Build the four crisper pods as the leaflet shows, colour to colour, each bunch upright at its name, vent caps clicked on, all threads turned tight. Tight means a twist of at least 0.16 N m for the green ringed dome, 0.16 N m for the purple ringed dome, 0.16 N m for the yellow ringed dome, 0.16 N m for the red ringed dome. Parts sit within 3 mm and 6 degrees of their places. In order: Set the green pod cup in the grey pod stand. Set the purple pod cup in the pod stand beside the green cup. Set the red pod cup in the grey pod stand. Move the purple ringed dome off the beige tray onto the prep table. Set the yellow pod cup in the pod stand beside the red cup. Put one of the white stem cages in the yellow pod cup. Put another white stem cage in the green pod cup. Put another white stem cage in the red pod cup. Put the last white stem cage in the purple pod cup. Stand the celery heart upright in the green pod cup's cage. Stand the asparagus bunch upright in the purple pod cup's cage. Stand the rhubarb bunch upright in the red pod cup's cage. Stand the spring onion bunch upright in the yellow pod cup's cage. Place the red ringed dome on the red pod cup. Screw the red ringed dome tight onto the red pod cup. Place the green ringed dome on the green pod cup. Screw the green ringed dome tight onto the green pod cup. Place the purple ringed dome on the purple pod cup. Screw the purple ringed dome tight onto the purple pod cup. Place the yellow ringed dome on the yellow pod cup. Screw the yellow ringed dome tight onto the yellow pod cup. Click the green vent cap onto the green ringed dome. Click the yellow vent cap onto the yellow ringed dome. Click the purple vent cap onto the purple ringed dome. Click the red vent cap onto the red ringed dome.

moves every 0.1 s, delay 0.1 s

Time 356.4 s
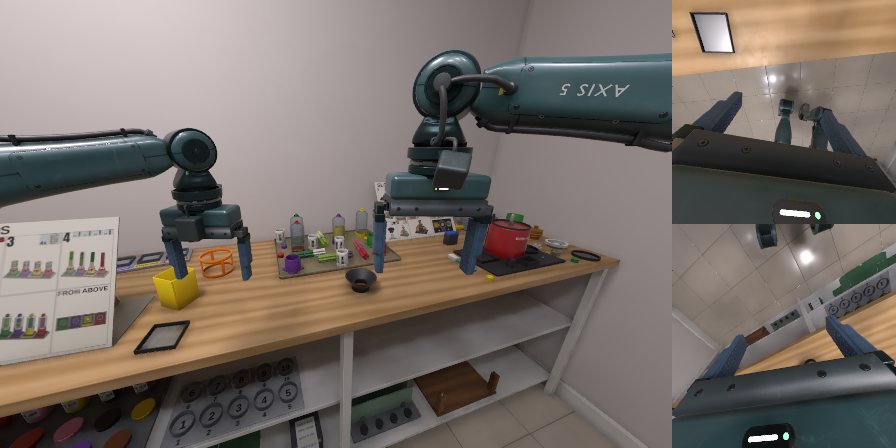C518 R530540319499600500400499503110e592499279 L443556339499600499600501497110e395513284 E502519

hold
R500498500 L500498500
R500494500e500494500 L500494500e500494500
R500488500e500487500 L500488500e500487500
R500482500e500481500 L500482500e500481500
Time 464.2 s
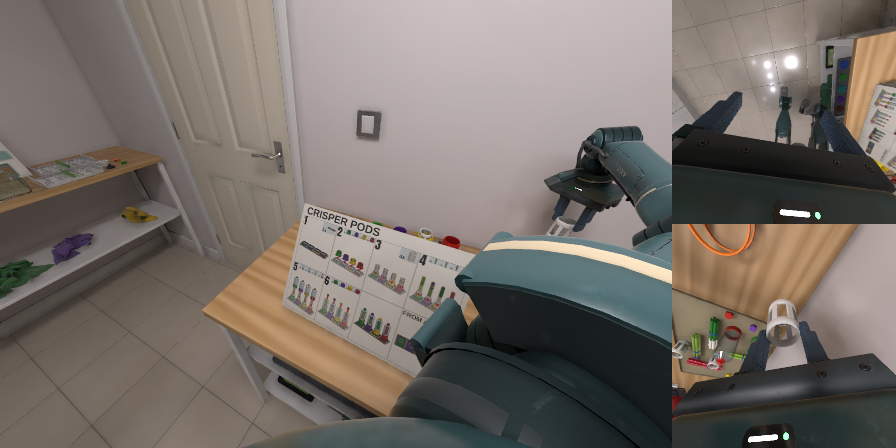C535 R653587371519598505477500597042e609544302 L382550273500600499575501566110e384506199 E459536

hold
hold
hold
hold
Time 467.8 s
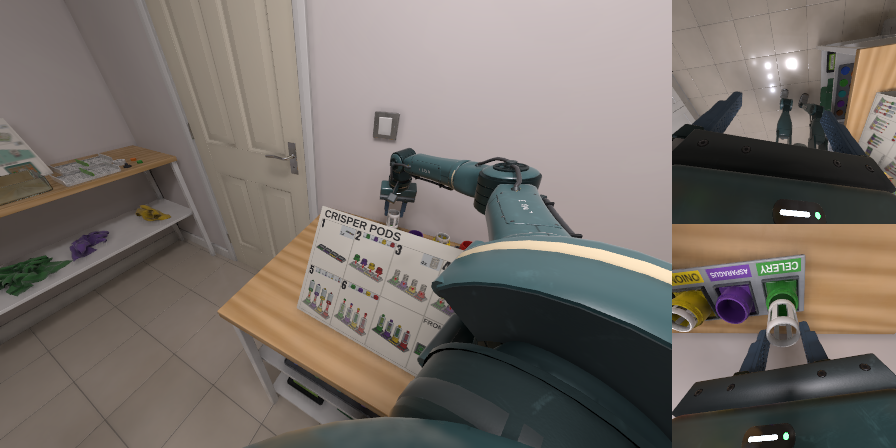C535 R552611420505598519403500523042e574546339 L382550273500600499575501566110e385506199 E459536

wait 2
R499505500
R499511500
R500513500
R500513500
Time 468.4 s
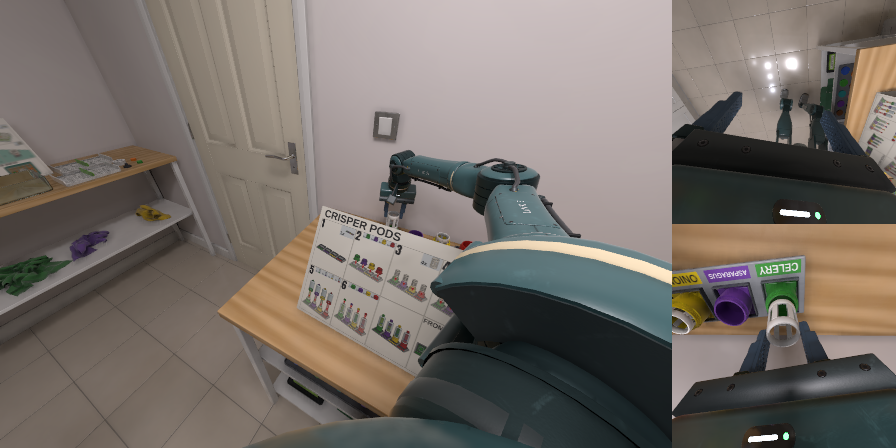C535 R552614420505598519403501523042e574547340 L382550273500600499575501566110e385506199 E459536

R500517500
R500522500
R500522500
R500518500
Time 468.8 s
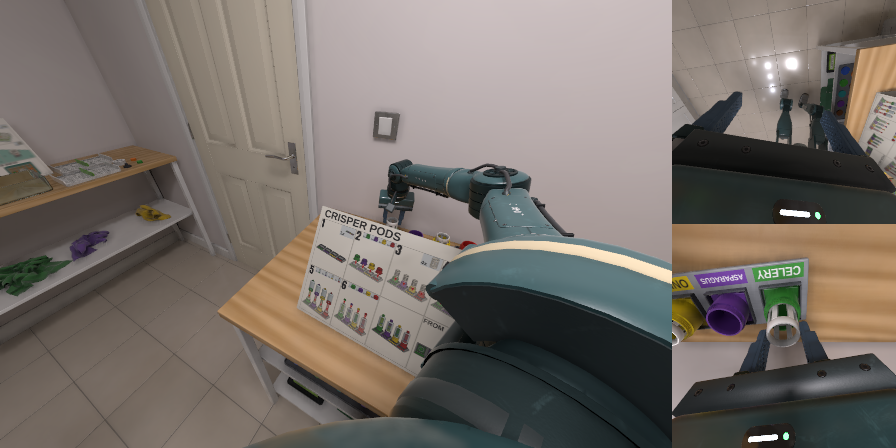C535 R551622420505598519403500523042e572550340 L382550273500600499575501566110e385506199 E459536

R500510500
hold
R500500500
hold
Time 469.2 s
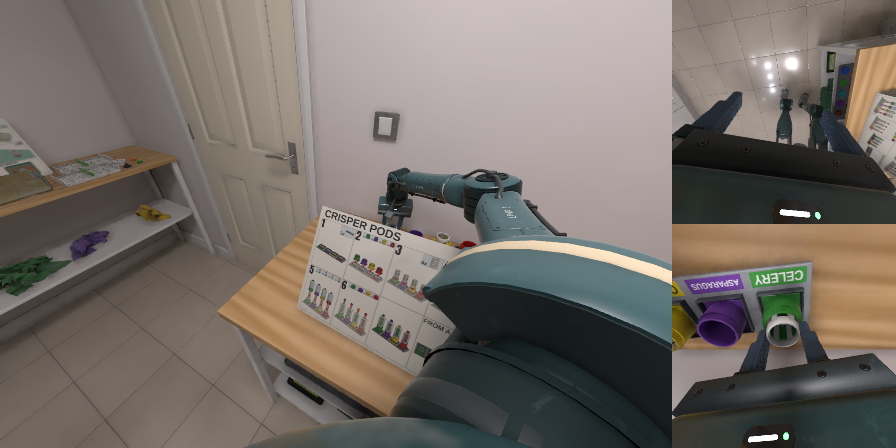C535 R552626420505598519403500523042e571551340 L382550273500600499575501566110e385506199 E459536

R500500500500500500513
hold
hold
hold
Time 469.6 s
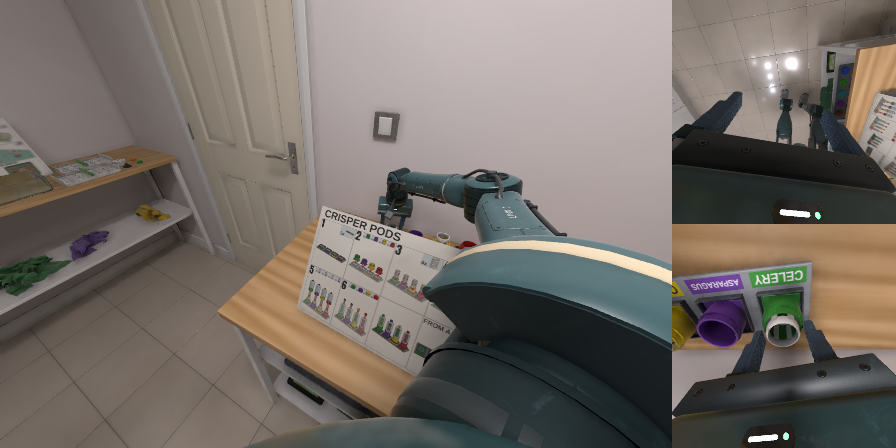C535 R551626420505598519403500523055e571551340 L382550273500600499575501566110e385506199 E459536

R500499500
R500491500
R500482500
R500477500
R500478500
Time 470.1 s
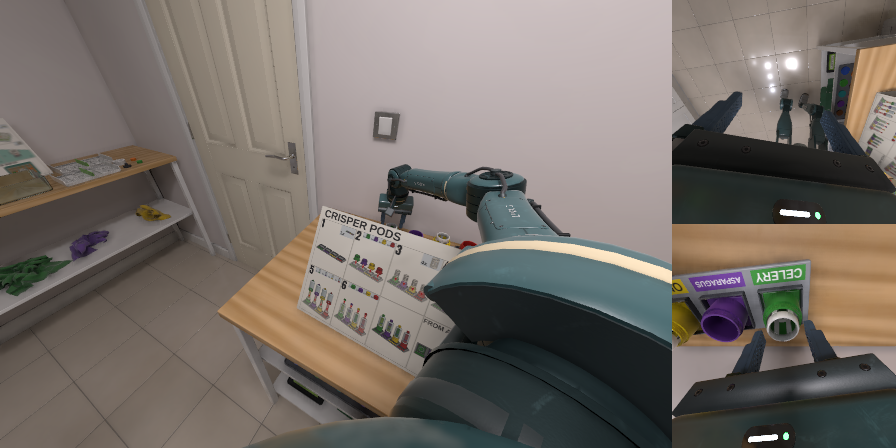C535 R551619420505598519403500523055e573549340 L382550273500600499575501566110e385506199 E459536

R500487500
hold
hold
hold
hold
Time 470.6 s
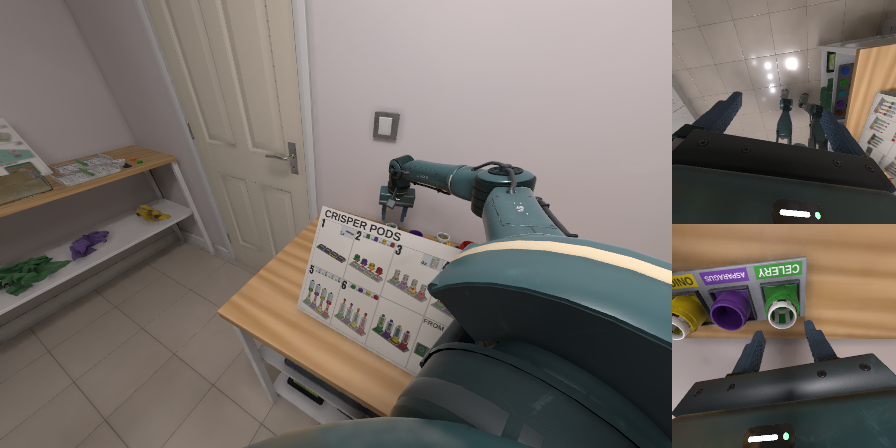C535 R551616420505598519403500523055e574548340 L382550273500600499575501566110e385506199 E459536

B498500495
B493502483
B488504471
B487504469
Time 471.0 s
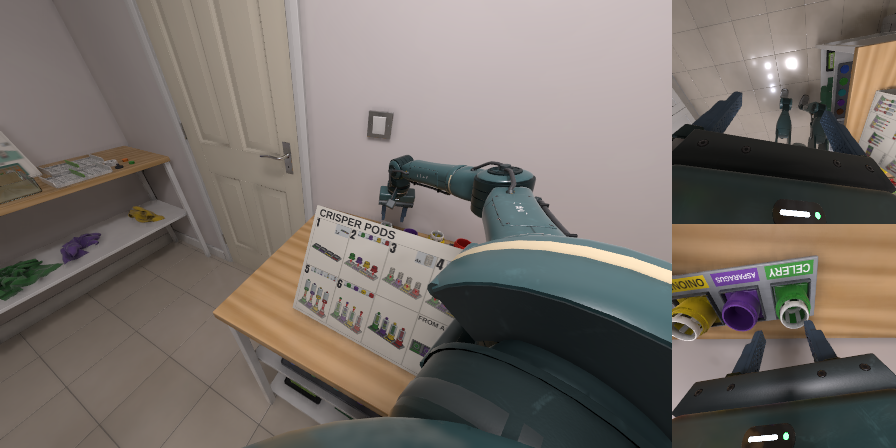C535 R552616420505598519403501523055e574548339 L382550273500600499575501566110e385506199 E459536

B492503480
B496500487
B496496480
B491492463
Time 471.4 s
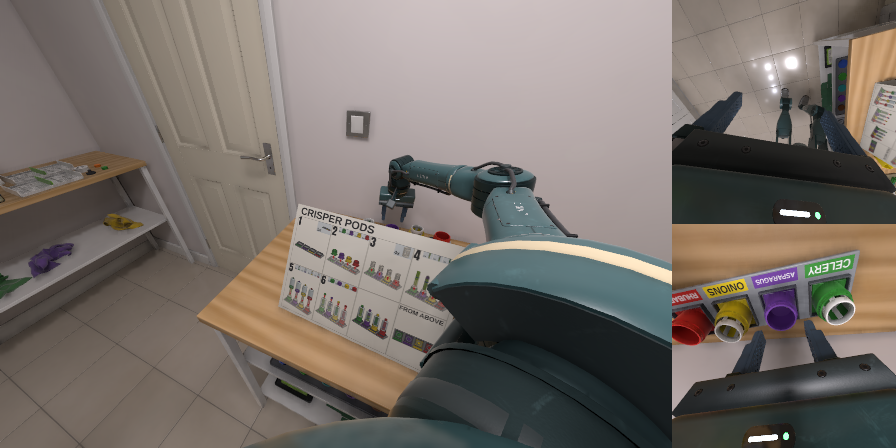C535 R552616420505598519403501522055e572548341 L382550273500600499575500566110e385506198 E459536

B486489447
B483488439
B484488439
B486490445
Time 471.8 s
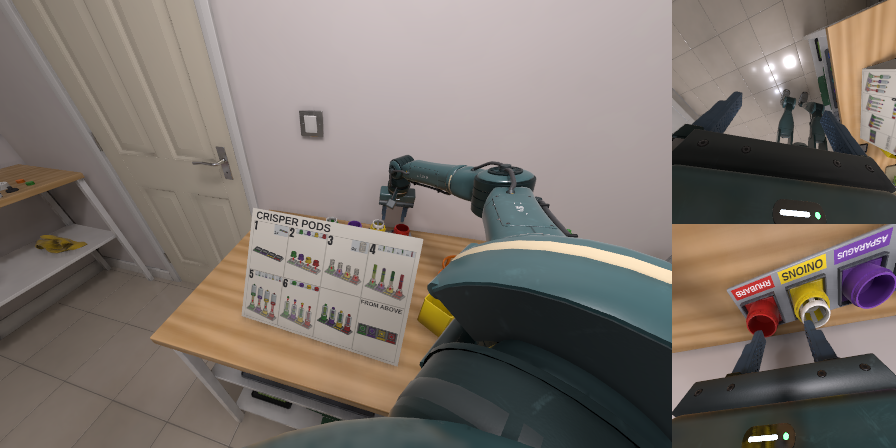C535 R552616420505598519403500523055e573548340 L382550273500600499575501566110e384506199 E459536

B489492457
B493495474
B497497487
B497496485
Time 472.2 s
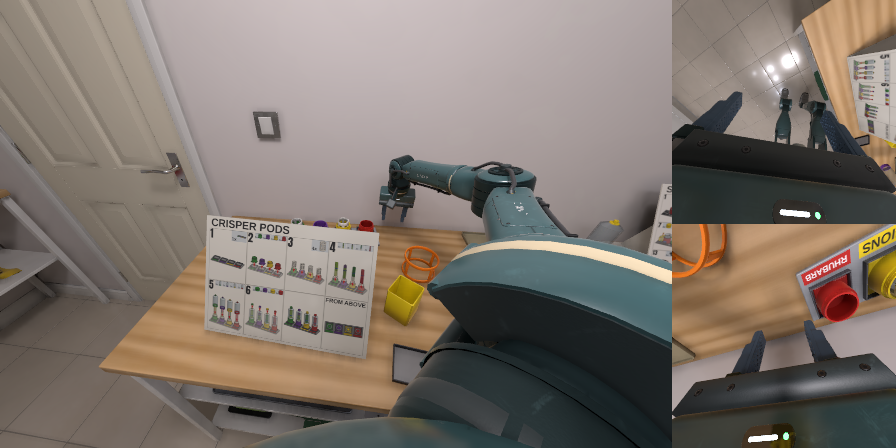C535 R551616420504598519403500523055e573548340 L382550273500600499575501566110e384506199 E459536

R499500500500500500500 B494492470
B490488452
B487485441
B486484439
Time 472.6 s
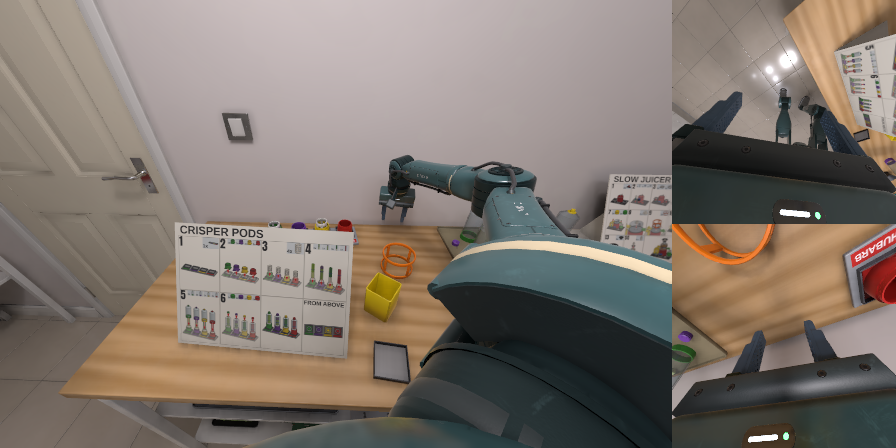C535 R552616420505598519403500523055e574548339 L382550273500600499575501566110e385506199 E459536

B488485444
B491488456
B494493473
R499499500
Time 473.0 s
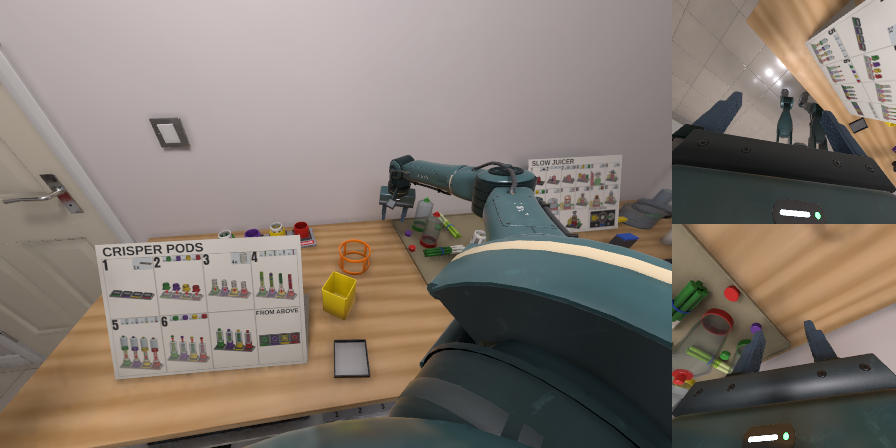C535 R551616419504598519403500523055e573548339 L382550273500600499575501566110e384506199 E459536

hold
hold
hold
hold
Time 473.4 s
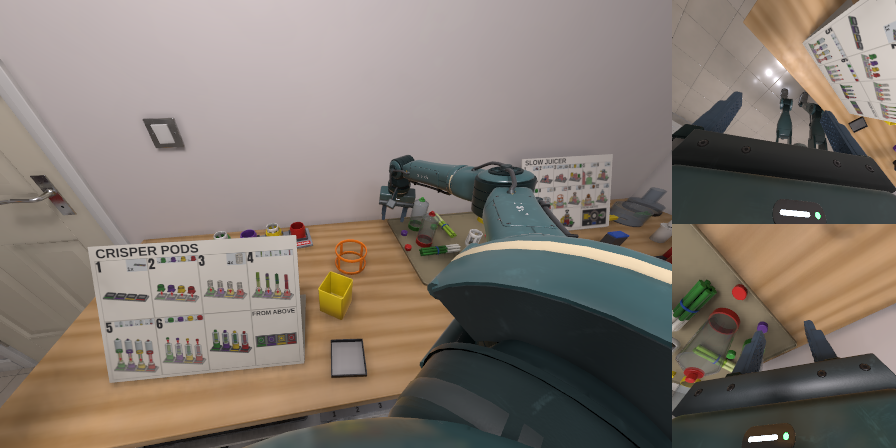C535 R552616420504598519403500523055e574548339 L382550273500600499575501566110e385506199 E459536

hold
hold
hold
hold
R502490500
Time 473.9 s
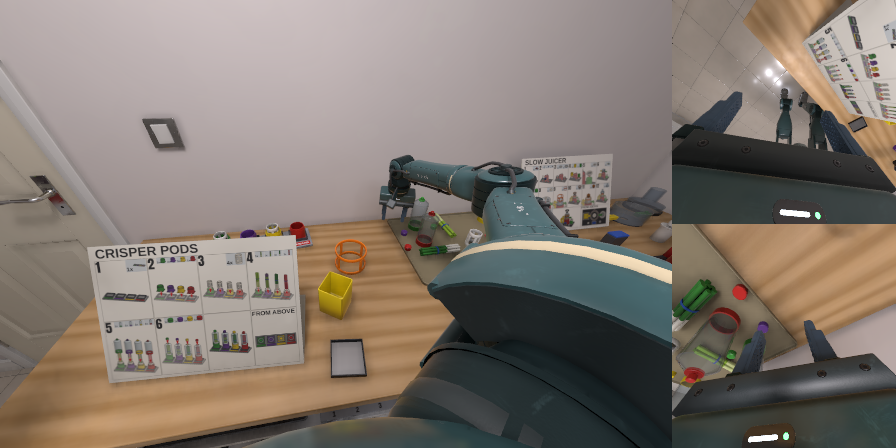C535 R552616420504598519403500523055e574548339 L382550273500600499575501566110e385506199 E459536

R507479500501501500500
R523469499504504499500
R540467498506506498505
R553474497508508498500
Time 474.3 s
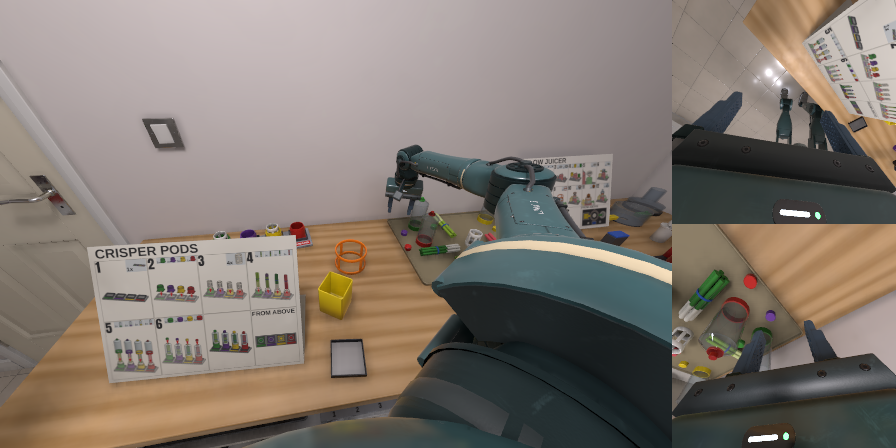C535 R564603419508596525404500529060e582544335 L382550273500600499575501566110e385506199 E459536

R560484497510509497500
R563492497510510496500
R564497496510510496500
R565501496510510496500
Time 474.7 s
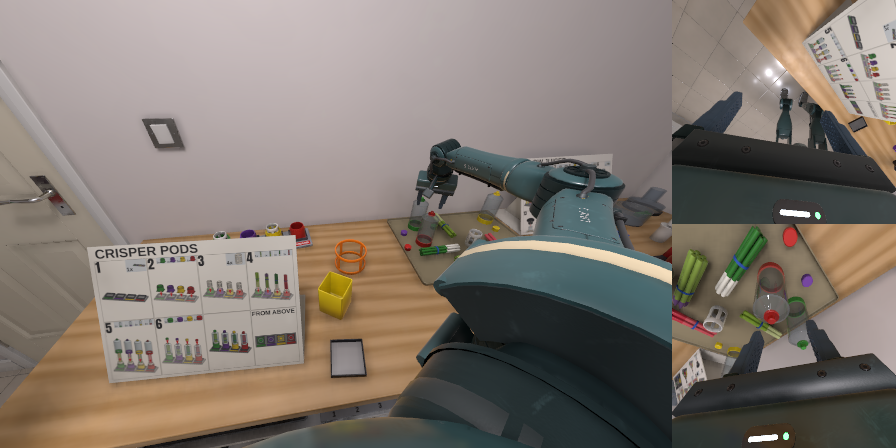C535 R588600418516592536409500541060e595543325 L382550273500600499575501566110e385506199 E459536

R565504496510510495500
R564510496509510495500
R561517496508509495500
R556528496508508495500
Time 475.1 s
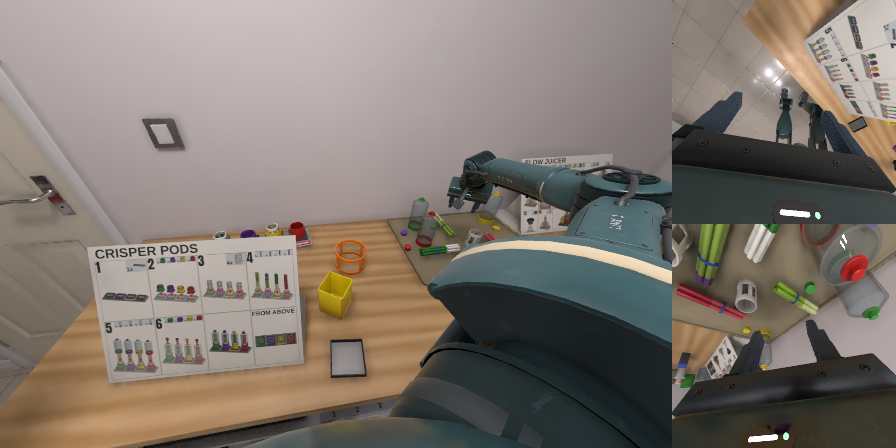C535 R615604416528585545416500554060e601542318 L382550273500600499575501566110e385506199 E459536

R547536496507507495500
R530538497504505497500
R514534499
R504522500501501499500
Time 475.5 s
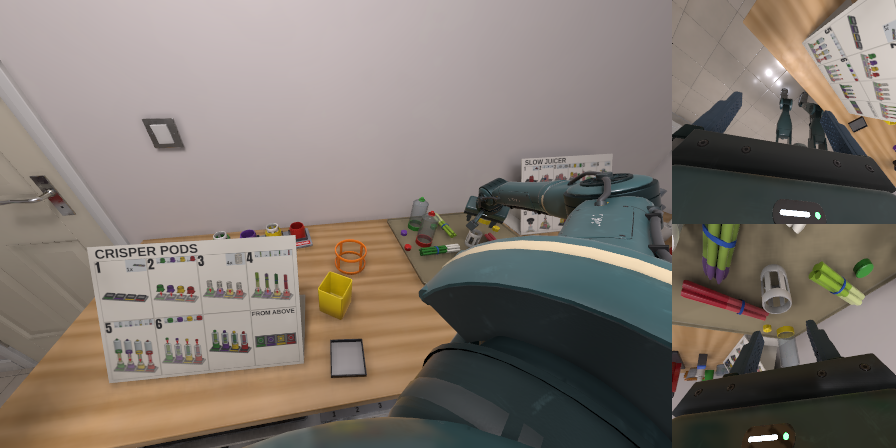C535 R630619415536580548420500560060e598544321 L382550273500600499575501566110e385506199 E459536

R501510500
hold
R499501500
hold
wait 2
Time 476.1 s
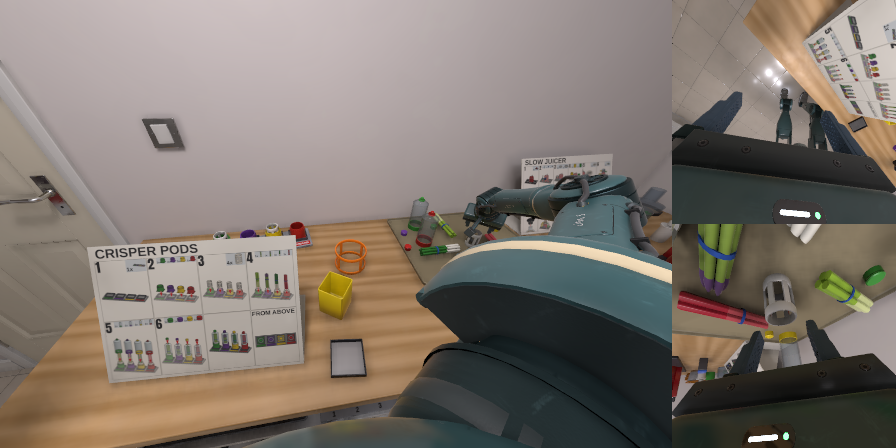C535 R630622415537579549420500560060e597545322 L382550273500600499575501566110e385506199 E459536

R500506501
R501512501499500500500
R501514501
R500513500500500500487
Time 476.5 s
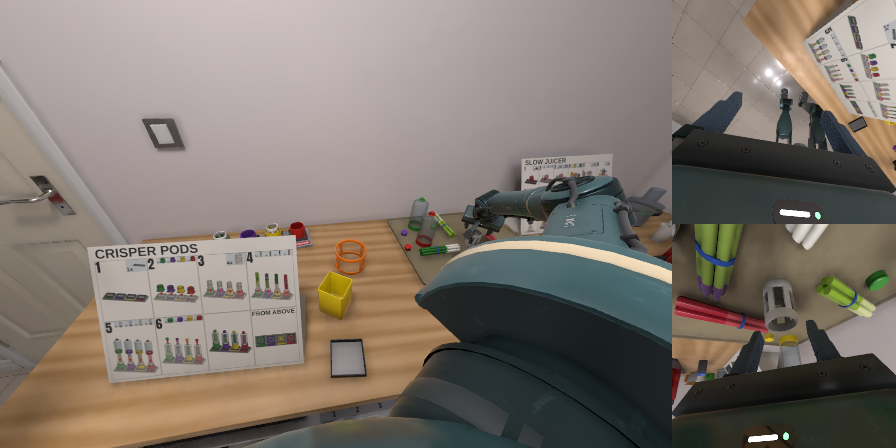C535 R630626415537580548420500560060e594546325 L382550273500600499575501566110e385506199 E459536

R500508500
hold
hold
R500500500500500500491
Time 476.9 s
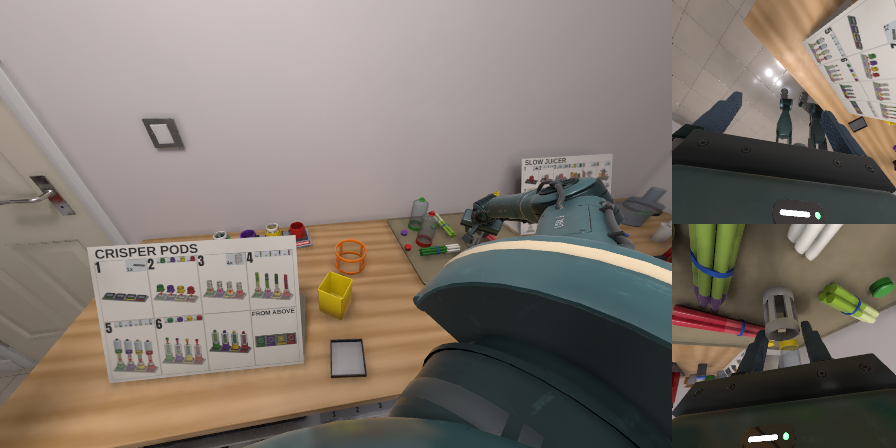C535 R630628415537580548420500560047e593547326 L382550273500600499575501566110e385506199 E459536

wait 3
R500500500500500500495
hold
hold
R500499500
R500496500
R500488500
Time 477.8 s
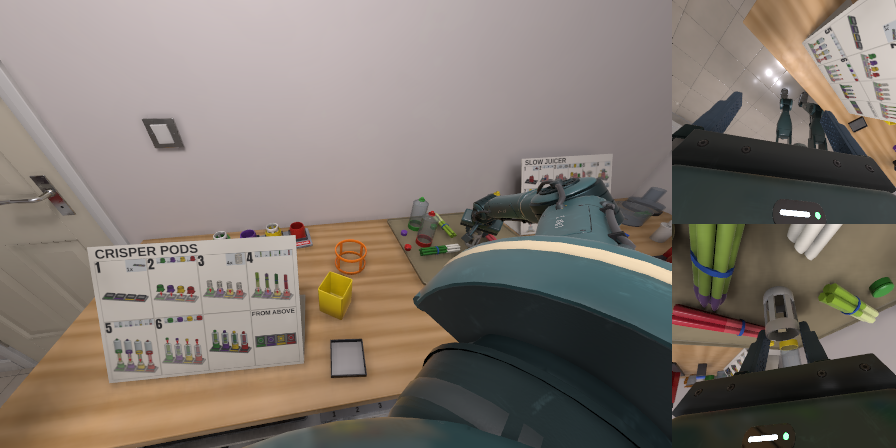C535 R630627415537580548420500560042e594547325 L382550273500600499575501566110e385506199 E459536

R498479500500499500500
R493464501
R488450502500498500500
R479445502500496500500e517494479 Le500500500
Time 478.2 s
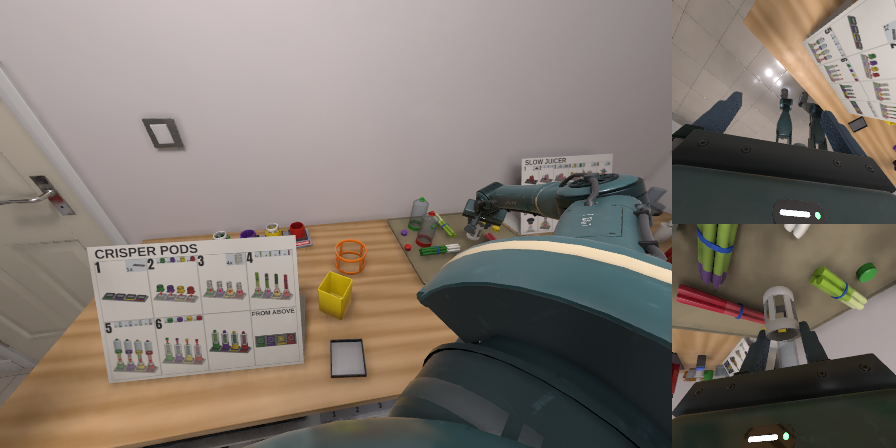C535 R627613416536580549419500559042e600542319 L382550273500600499575501566110e385506199 E459536

R470448503500494500500
R460456504500493500500
R452463504500492500500
R445472505500490500500
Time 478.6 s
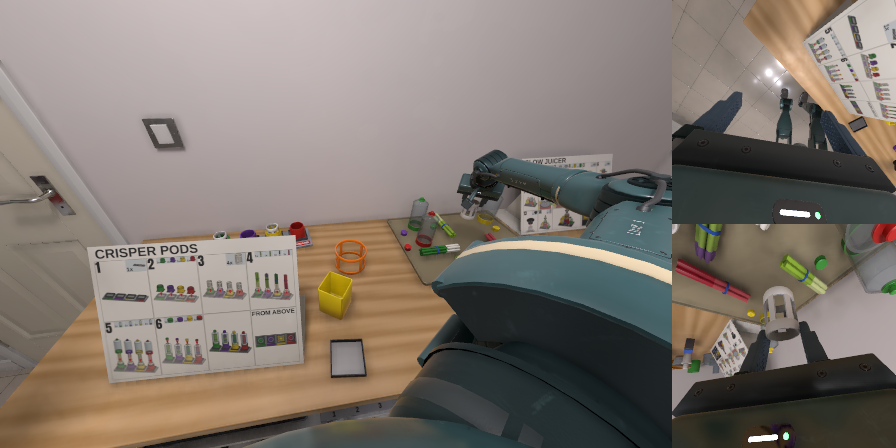C535 R608591417530580553413500549042e604541314 L382550273500600499575501566110e385506199 E459536

R441481505500489500500
R438489506500489501500
R437494505500489501500
R436498505500488500500
